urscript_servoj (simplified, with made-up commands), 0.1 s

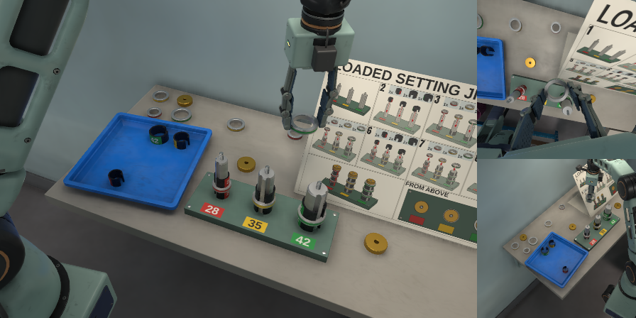R joints 39 30 0 83 0 66 -58, 460 -341 207, 1 -1 -100, 33 -94 1, 55. Torso joints 347. Base. Camera -133 -333 653, 70 14 -70, 22 -98 2
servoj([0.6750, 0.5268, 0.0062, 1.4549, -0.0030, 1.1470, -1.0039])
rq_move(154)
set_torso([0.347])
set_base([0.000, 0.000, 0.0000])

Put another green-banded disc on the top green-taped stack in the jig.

servoj([0.7499, 0.4784, -0.0081, 1.5454, 0.0019, 1.1091, -1.0931])
rq_move(171)
